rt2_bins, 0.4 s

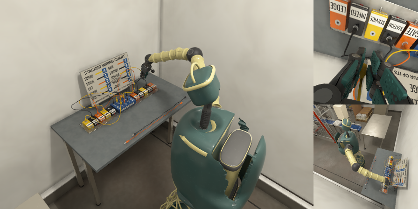R 923 -659 1046, 37 -7 -93, 16 99 -1, 14. Base. Camera -202 829 2212, 42 -65 -63, -83 -55 1

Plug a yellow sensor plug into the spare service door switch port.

0 123 129 82 128 128 128 255 128 128 128
